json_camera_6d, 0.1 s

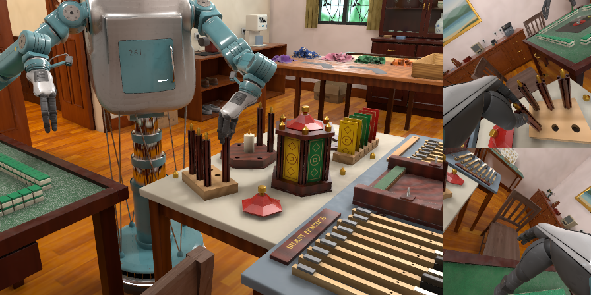R -461 -71 1122, 1 94 34, 37 32 -87, 96, tips 15 -12 123, 21 106 124, 4 106 125. L 12 -28 1177, -17 88 44, 52 -30 80, 8, tips 15 -29 124, 15 -62 126, 6 -43 73. Base. Camera 544, -1 -94 -34
{"right": {"position": [-0.461, -0.071, 1.122], "rotation": [0.928, -0.136, 0.348, 0.373, 0.315, -0.873], "gripper": 0.096, "thumb": [0.015, -0.012, 0.123], "index": [0.021, 0.106, 0.124], "middle": [0.004, 0.106, 0.125]}, "left": {"position": [0.012, -0.028, 1.177], "rotation": [-0.835, -0.366, 0.411, 0.525, -0.300, 0.797], "gripper": 0.008, "thumb": [0.015, -0.029, 0.124], "index": [0.015, -0.062, 0.126], "middle": [0.006, -0.043, 0.073]}, "base": [0.000, 0.000, 0.000]}

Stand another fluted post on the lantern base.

{"right": {"position": [-0.461, -0.072, 1.123], "rotation": [0.928, -0.136, 0.348, 0.373, 0.315, -0.873], "gripper": 0.096, "thumb": [0.015, -0.012, 0.123], "index": [0.021, 0.106, 0.124], "middle": [0.004, 0.106, 0.125]}, "left": {"position": [0.012, -0.031, 1.176], "rotation": [-0.835, -0.366, 0.412, 0.525, -0.300, 0.797], "gripper": 0.000, "thumb": [0.016, -0.039, 0.122], "index": [0.016, -0.054, 0.124], "middle": [0.006, -0.043, 0.070]}, "base": [0.000, 0.000, 0.000]}
